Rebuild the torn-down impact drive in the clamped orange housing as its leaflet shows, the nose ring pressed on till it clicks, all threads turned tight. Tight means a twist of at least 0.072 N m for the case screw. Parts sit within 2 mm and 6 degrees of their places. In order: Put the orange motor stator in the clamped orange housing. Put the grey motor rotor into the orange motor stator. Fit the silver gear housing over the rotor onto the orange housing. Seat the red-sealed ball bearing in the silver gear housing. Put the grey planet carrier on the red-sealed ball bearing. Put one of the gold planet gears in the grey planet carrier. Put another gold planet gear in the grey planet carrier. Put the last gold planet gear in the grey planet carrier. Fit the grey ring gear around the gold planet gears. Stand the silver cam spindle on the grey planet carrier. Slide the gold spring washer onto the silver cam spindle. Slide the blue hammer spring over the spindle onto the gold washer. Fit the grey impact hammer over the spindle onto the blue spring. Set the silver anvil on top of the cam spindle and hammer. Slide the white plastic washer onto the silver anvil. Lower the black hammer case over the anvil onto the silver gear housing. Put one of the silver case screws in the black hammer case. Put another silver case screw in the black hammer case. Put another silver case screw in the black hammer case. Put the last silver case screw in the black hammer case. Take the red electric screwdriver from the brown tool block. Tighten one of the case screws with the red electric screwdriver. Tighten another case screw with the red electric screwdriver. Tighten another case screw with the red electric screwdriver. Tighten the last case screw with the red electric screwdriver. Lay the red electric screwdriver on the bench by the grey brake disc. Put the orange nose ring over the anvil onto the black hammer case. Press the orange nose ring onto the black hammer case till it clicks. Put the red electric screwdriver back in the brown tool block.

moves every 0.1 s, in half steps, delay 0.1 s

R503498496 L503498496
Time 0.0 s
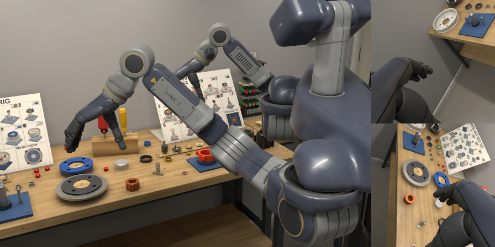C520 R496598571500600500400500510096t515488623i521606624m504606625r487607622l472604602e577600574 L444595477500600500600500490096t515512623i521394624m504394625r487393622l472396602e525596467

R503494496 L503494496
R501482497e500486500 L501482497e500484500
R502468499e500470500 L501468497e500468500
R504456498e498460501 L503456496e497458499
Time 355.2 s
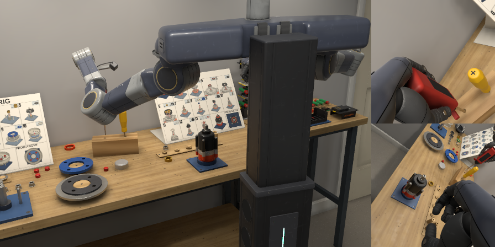C520 R563605646501600499406500466007t518531606i518563608m506544574r490540566l479539559e640577609 L411623653502600504495504400034t523479624i520428625m504432625r487438621l472434609e431596555

hold
Lr500502499
hold
hold
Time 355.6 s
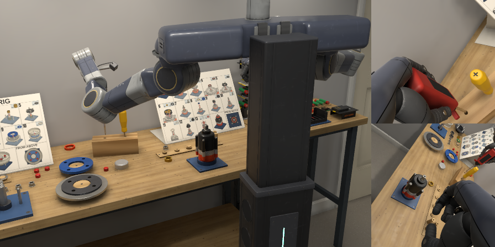C520 R563605645501600499406500466007t518531606i518563608m506544574r490540566l479539559e640577608 L411623654502600504495504400034t523479624i520428625m504432625r487438621l472434609e431596556

L504496498r501504499
L504496500
L504496498
Lr500502499
hold
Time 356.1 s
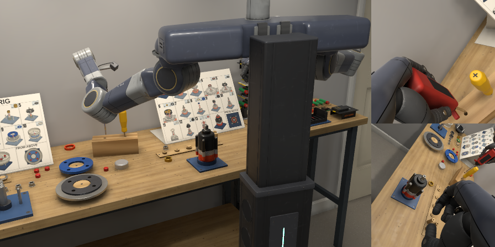C520 R563605646501600499406500466007t518531606i518563608m506544574r490540566l479539559e640577609 L411623654502600504495504400034t524479624i520429625m504432625r488438621l472434609e431596556

hold
L497506499r501504499
L493516499
L496524497
L499532498r500502499e504508498
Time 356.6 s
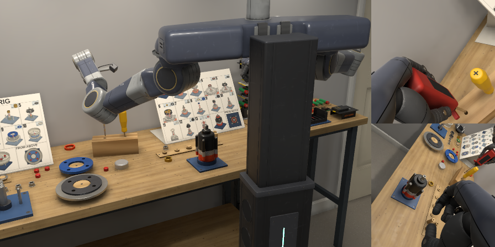C520 R563605646501600499406500466007t518531606i518563608m506544574r490540566l479539559e640577609 L410625654502600504495504400034t524479624i520429625m504432625r488438621l472434609e431596556

L502542499e506512499
L503552496e511518499
L503554496t500455480r501504499
L503546496
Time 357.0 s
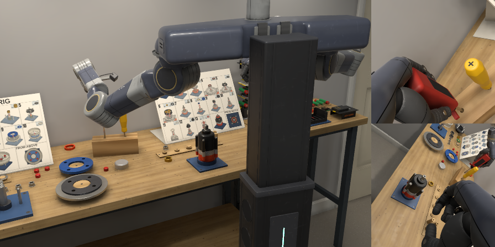C520 R563605646501600499406500466007t518531606i518563608m506544574r490540566l479539559e640577609 L410635654502600504495504400034t523479624i520428625m504431625r487438621l472434609e433600555

L504526498
Lr500502499
hold
L503494496
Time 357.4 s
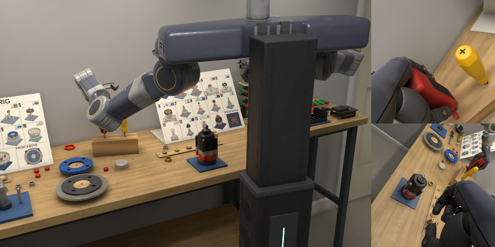C520 R563605646501600499406500466007t518531606i518563608m506544574r490540566l479539559e640577609 L410642654502600504495504400034t524479624i520428625m504431625r487438621l472434609e434602555

Lr501504499
hold
L503478496
L503450496r500502499
L501422497
L503404496
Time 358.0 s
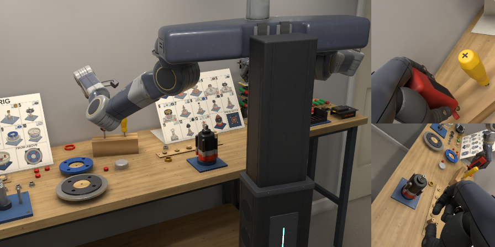C520 R563605646501600499406500466007t518531606i518563608m506544574r490540566l479539559e640577609 L410638654502600505495505400034t524479624i520428625m504432625r488438621l472434609e434601555

L503394496r501504499e479450512
L503392496e480444513
L498400485499492498500e483454502
L498416467499478498500r500502500e482474485
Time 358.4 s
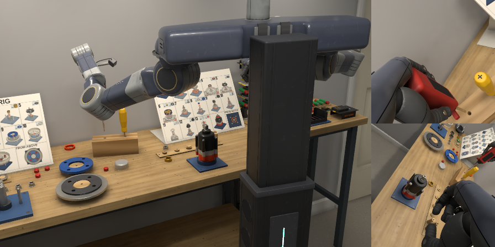C520 R563605646501600499406500466007t518531606i518563608m506544574r490540566l479539559e640577609 L410616654502600504495505400034t524479624i520429625m504432625r488438621l472434609e429591557

L496440452500468500500e483492468
L495464446500466500500
L494484444497466499500r500499500
L494494444497464499500
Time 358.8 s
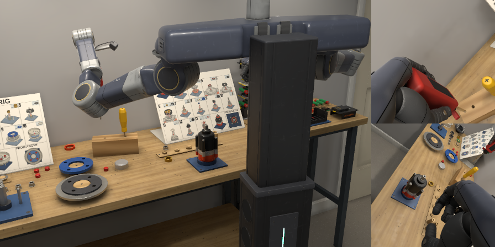C520 R563605645501600499406500466007t518531606i518563608m506544574r490540566l479539559e640577609 L409603645501600505516504401034t524479624i520428625m504432625r487438621l472434609e426589550

L495498446499464498500
L495498446499464498500r501503499
L495496446497464499500
L495496446498464501500
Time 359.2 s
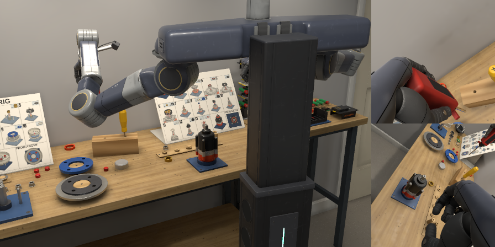C520 R563605646501600499406500466007t518531606i518563608m506544574r490540566l479539559e640577609 L407603633501600504542503410034t524479624i520428625m504432625r487437621l472434609e425594542

L495498446497464499500e496506472
L495496446497466499500
L494494444497466499500
L495498446497464499500
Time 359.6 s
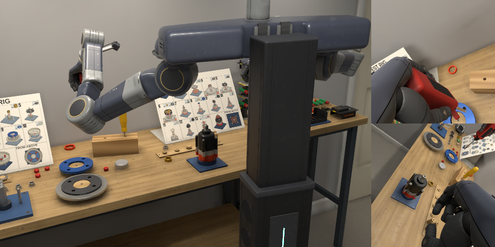C520 R563605645501600499406500466007t518531606i518563608m506544574r490540566l479539559e640577609 L405602620500600503568502427034t524479624i520428625m504432625r488438621l472434609e424597534

L495498446497464499500
L495496446500464500500
L495496446500464500500
L496498443497466499500e498500485
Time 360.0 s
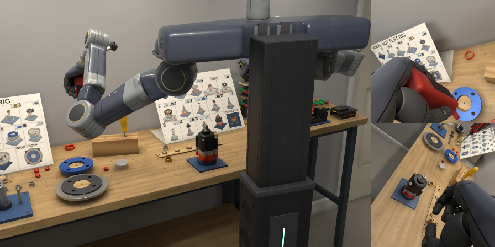C520 R563605646501600499406500466007t518531606i518563608m506544574r490540566l479539559e640577609 L404602610500600502584501445034t524479624i520428625m504432625r488438621l472434609e425599531

L495498446497466499500e498498485
L493496447497464499500e499498489
L496496452497468499500e500500496
L497496458497474499500e499500494
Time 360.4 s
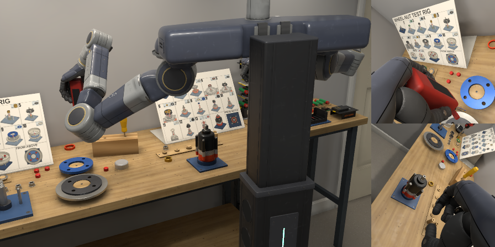C520 R563605645501600499406500466007t518531606i518563608m506544574r490540566l479539559e640577609 L402603598500600501595501470034t524479624i520428625m504432625r488438621l472434609e425599527

L499496473500482500500
L500496488
hold
hold
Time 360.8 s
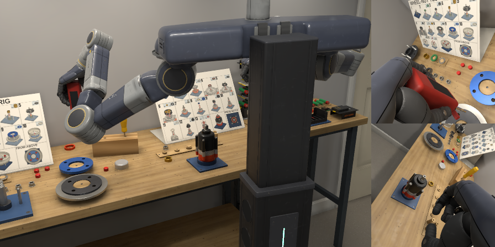C520 R563605646501600499406500466007t518531606i518563608m506544574r490540566l479539559e640577609 L402603592500600501599500484034t524479624i520428625m504432625r488438621l472434609e425600526

L504498498t501458483i500522493m500511496
Lt500462486i500519495r500504499
Lt496486499i501503501m500498500r501511492l502505498
L501496497t494512503i502478502m501481502r502522474l506520487
Lt493530500i503471500m501466501r502522458l507526471
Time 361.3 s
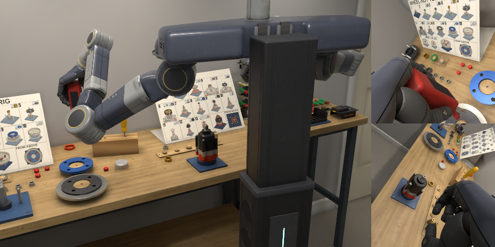C520 R563605646501600499406500466007t518531606i518563608m506544574r490540566l479539559e640577609 L402603592500600501599500484035t524480624i520428626m504431625r488439620l473436608e425600526

Lt493530498i502475498m502472500r502513454l504519462
Li502486496m502482498l501506470
Lt498508498m501492498r500499492l500500482
Lr500500498l500499492
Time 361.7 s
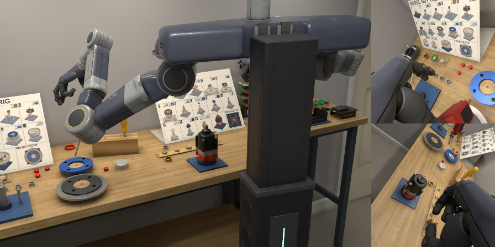C520 R563605645501600499406500466007t518531606i518563608m506544574r490540566l479539559e640577609 L402602592500600501599500483096t516512623i523398626m506398626r490460569l479462569e425600526

Lr500500498l500500496
Lr500500498
B499502497
B496507489
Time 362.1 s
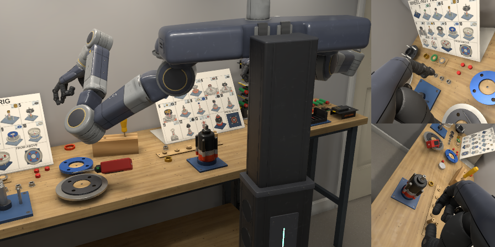C520 R563605646501600499406500466007t518531606i518563608m506544574r490540566l479539559e639577609 L402603592500600501599500484096t515512623i524399626m506394625r490460566l478461560e425600526

B493513477
B490519467
B487525458
B485530449
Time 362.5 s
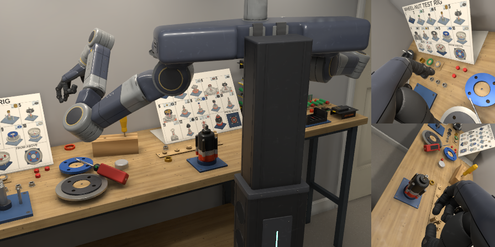C520 R568605641501600499404500472007t518531606i518563608m506544574r490540566l479539559e641577599 L403602597500600501597500477096t515512623i524399626m506394625r490460566l478461560e422600529

B483534441
B482538435
B480542430
B479544426
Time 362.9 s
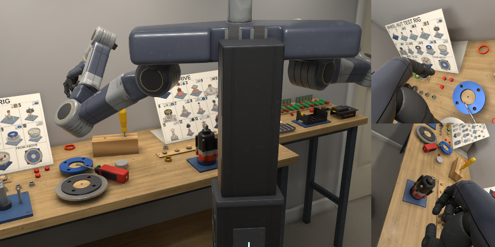C520 R576605624500600499401500490007t518531606i518563608m506544574r490540566l479539559e641577571 L406602611500600501592500461096t515512623i524399626m506394625r490460566l478461560e413600541

B479545423
B479546422
B479545423
B479544425
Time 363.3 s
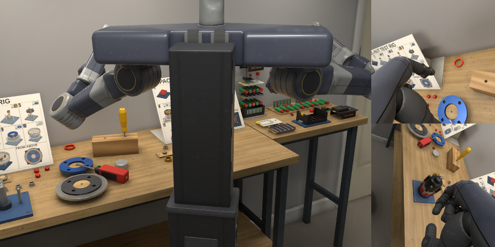C520 R582605602500600499401500513007t518531606i518563608m506544574r490540566l479539559e633577534 L414602628500600501580500440096t515512623i524399626m506394625r490460566l478461560e404600559

B480542428
B482539433
B483535440
B485531447
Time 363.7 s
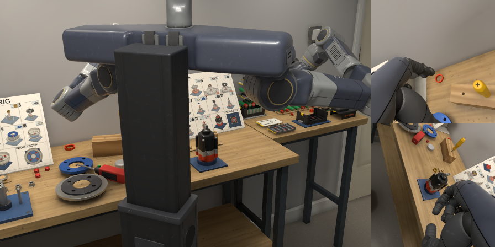C520 R583605579500600499406500535007t518531606i518563608m506544574r490540566l479539559e618577503 L425602643500600501565500424096t515512623i524399626m506394625r490460566l478461560e400600577

B487526455
B489520465
B492514475
B496508485
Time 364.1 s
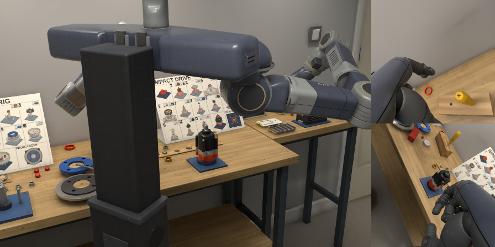C520 R581605566500600499412500548007t518531606i518563608m506544574r490540566l479539559e604577484 L433603651501600500553500416096t515512623i524399626m506394625r490460566l478461560e400600589

hold
hold
hold
hold
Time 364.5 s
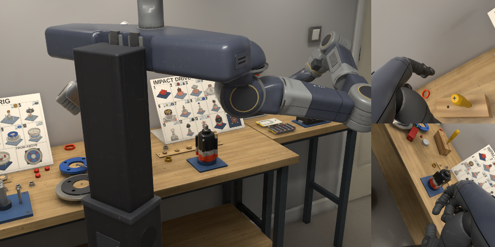C520 R581605563500600499413500550007t518531606i518563608m506544574r490540566l479539559e602577481 L435603652500600500551500414096t515512623i524399626m506394625r490460566l478461560e400600591

L495498496500500500500
hold
L499500498
hold
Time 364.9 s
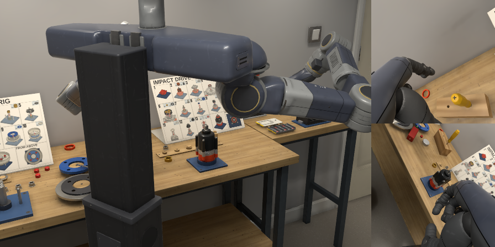C520 R581605563500600499413500550007t518531606i518563608m506544574r490540566l479539559e602577481 L435602651500600500551500414096t515512623i524399626m506394625r490460566l478461560e400600591

hold
hold
L479514503500494500500t500495501i500503499m500507500
L455532509500488500500t500489501i500509499m500513500
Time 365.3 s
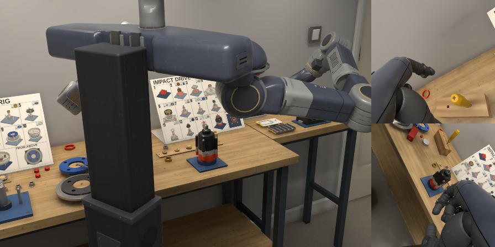C520 R581605563500600499413500550007t518531606i518563608m506544574r490540566l479539559e602577481 L435603652500600500551500414096t515512623i524399626m506394625r490460566l478461560e400600591

L436548512500486500500t500488501i500510500m500513501
L426554515500484500500t499488500i500511500m500513500
L423558517500480500500t499488500i500506500m500511500e483524461
L423558517500480500500t500495500i500504500m500505500
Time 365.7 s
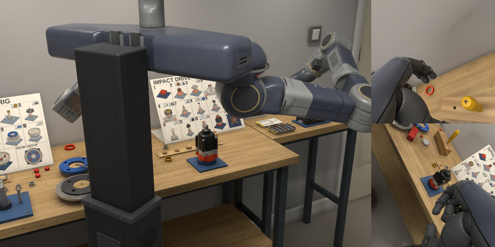C520 R581605563500600499413500550007t518531606i518563608m506544574r490540566l479539559e602577481 L421614655500600500561500421070t515497624i524412626m506411625r490460566l478461560e396607582

L423558517502480499500t500495500i500504500m501504500
L423558517503480501500t501489500i500506500m500505499r500499499l501499499
L422558516501480502500t500498500i500503500m500502500r500499500
L422556516501482502500t501487499i500507500m500506499r500500499l500500499e496506484
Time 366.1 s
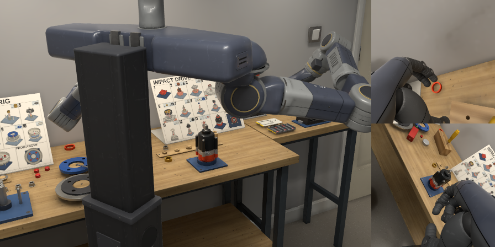C520 R581605563500600499413500550007t518531606i518563608m506544574r490540566l479539559e602577481 L406626660501600500572500430057t515489625i524417625m506417625r490460566l479461560e395610576

L423558517500482500500t500504500i500499500m500498501r500500501e495502491
L423558517500480500500r500500501e499502498
L423556517503480501500r500500501l500500501e501500502
L426556518503480501500m500499500
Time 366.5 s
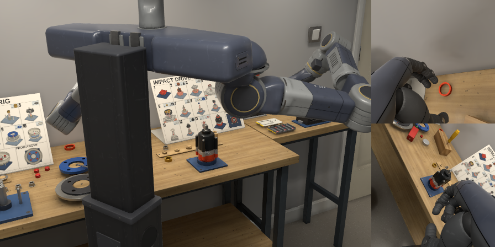C520 R581605563500600499413500550007t518531606i518563608m506544574r490540566l479539559e602577481 L388639664501600499581499441054t515487625i524418625m506417626r490460566l478461559e395611574

L427560517501482502500r500500499
L435566515501484502500
L449574512502486499500
L465578508502490499500
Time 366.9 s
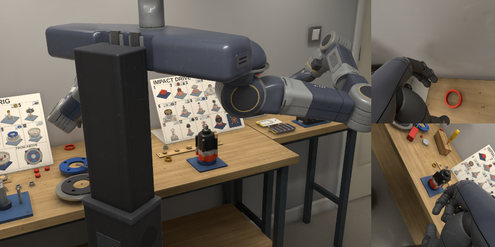C520 R581605563500600499413500550007t518531606i518563608m506544574r490540566l479539559e602577481 L371655668500600500589499454058t515490625i524417625m506416626r490460566l478461560e397611577

L483568502
L497550499
L502524499501500502500
L501506497
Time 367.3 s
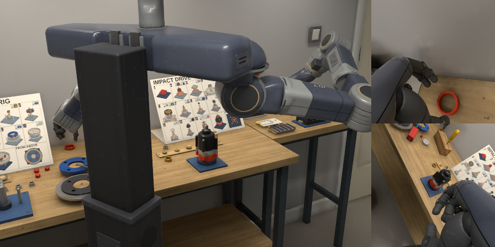C520 R581605563500600499413500550007t518531606i518563608m506544574r490540566l479539559e602577481 L367668669501600500590499457058t515490625i524417625m506416626r490460566l478461560e399612578

hold
hold
L501516497e499498503
L503532496
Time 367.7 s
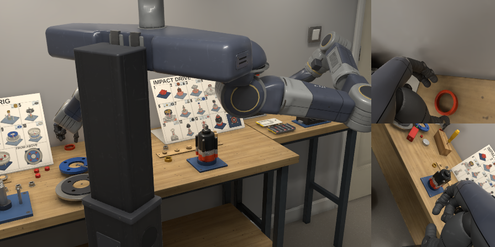C520 R581605563500600499413500550007t518531606i518563608m506544574r490540566l479539559e602577481 L367670669500600500590500457058t515490625i524417625m506416626r490460566l478461560e400612579

L503534496
L502528499
L502514499
L501502497
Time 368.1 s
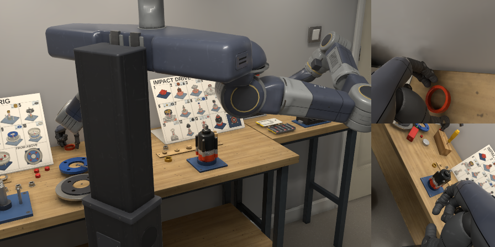C520 R581605563500600499413500550007t518531606i518563608m506544574r490540566l479539559e602577481 L368677669500600500590500457058t515490625i524417625m506416626r490460566l478461560e401613579

hold
hold
Lt500496500i500504500m500505500
L499498498t500495500i500505500
Li500505500m500505500
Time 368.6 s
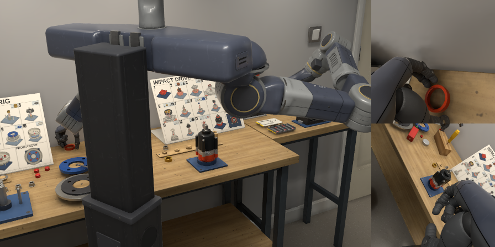C520 R581605563500600499413500550007t518531606i518563608m506544574r490540566l479539559e602577481 L368677669500600500590500457053t515488625i524419625m506419626r490460566l478461560e401613579

Lt500496500i500505500m500506500
Lt500496500i500505500m500506500
Lt500496500i500505500m500506500
Lt499501500i500505500m500501500
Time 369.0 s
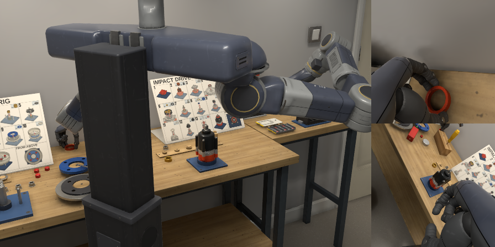C520 R581605563500600499413500550007t518531606i518563608m506544574r490540566l479539559e602577481 L368677669500600500590500457043t516484625i524425625m506426626r490460566l478461560e401613579

Li500502500
Lt500494499m500503499l501500499
Lt501488498i500502499m500505498r500500498l501500497
L501494497t501486498i499504499m500507498r500500497
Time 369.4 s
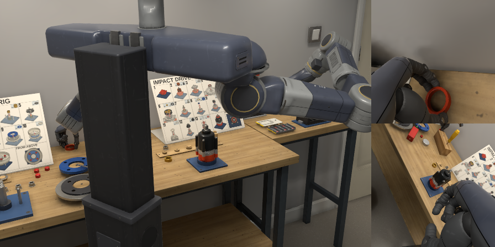C520 R581605563500600499413500550007t518531606i518563608m506544574r490540566l479539559e602577481 L368677669500600500590500457042t515484624i524427626m506427626r490460566l479461559e401613579

L501476497i499505499r500500497l501500497
L503452496i499506499m500507498r500500497l501500497
L510430492500506500500r500500497
L521416488500512500500r500500497l500500498e478498476
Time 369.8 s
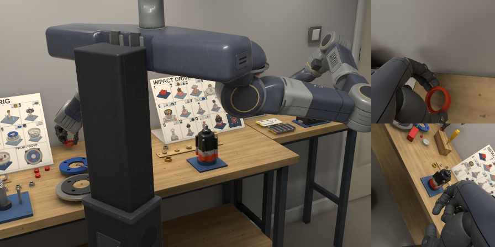C520 R581605563500600498413500550007t518531606i518563608m506544574r490540566l479539559e602577481 L368670669500600500590500456040t515483624i523427625m506427625r490460562l479461555e400613578

L530406484500518500500e475496475
L534400483500520500500t501488498r500499497l500500498e478492480
L539400483500520500500
L543402483499522498500
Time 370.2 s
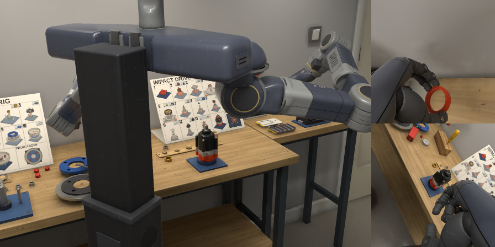C520 R581605563500600499413500550007t518531606i518563608m506544574r490540566l479539559e602577481 L375650666500600501584500445040t515483624i523427625m506427625r491460558l479461553e395612573

L550406484499526498500r499499499l500499499
L560412485500530500500e484480504
L571422488500532500500
L579430491498534501500r500499499l500499499
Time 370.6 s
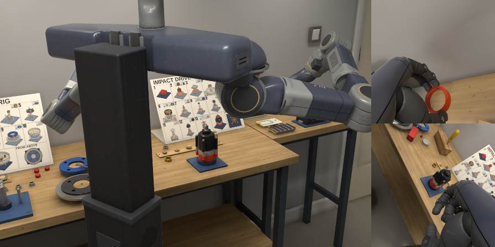C520 R581605563500600498413500550007t518531606i518563608m506544574r490540566l479539559e602577481 L387630663500600501571501429040t515483624i523427625m506427625r490459557l479460552e391610572

L589440492497536499500
L594450492499536498500e503484521
L600464491502536499500e504488520
L602474490500534500500
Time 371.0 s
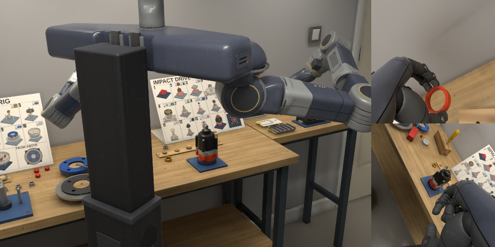C520 R581605563500600498413500550007t518531606i518563608m506544574r490540566l479539559e602577481 L407618661500600500549500413040t515483624i523427625m506427625r490458556l478459551e391606575

L603484489499534498500
L603494489499532498500
L603500489500532500500e522500524
L598498492500530500500e522496527
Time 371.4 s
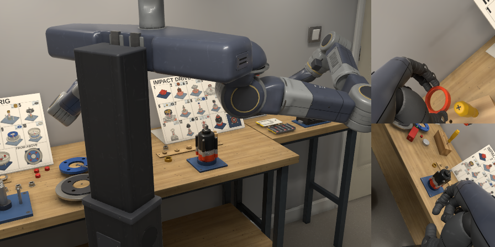C520 R581605563500600499413500550007t518531606i518563608m506544574r490540566l479539559e602577481 L430615659500600500525500403040t515483624i523427625m506427625r490458556l478459551e395606580

L582496491502524499500e521496525
L560498492499518498500
L531498494499510498500
hold
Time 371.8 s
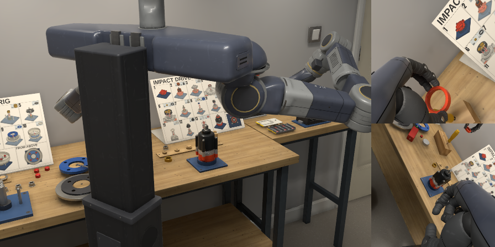C520 R581605563500600499413500550007t518531606i518563608m506544574r490540566l479539559e602577481 L446615658500600500509500400040t515483624i523427625m506427625r490458556l478459551e399605586

L499500498
hold
hold
hold
B501498503
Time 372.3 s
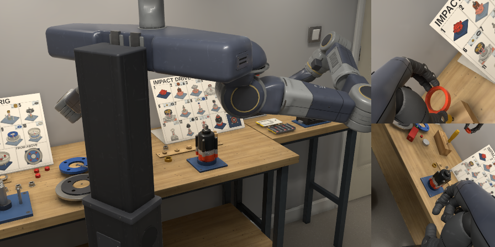C520 R581605563500600499413500550007t518531606i518563608m506544574r490540566l479539559e602577481 L447615658500600500508500400040t515483624i523427625m506427625r490458556l478459551e399605586

B504494511
B508489523
B511483536
B515477546
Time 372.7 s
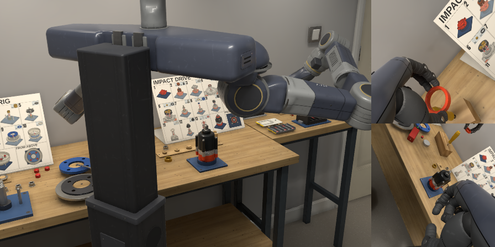C520 R581605567500600499412501547007t518531606i518563608m506544574r490540566l479539559e605577486 L443615657501600500512500401040t515483624i523427625m506427625r490458556l478459551e399605583

B519472555
B522469563
B524466570
B525464573
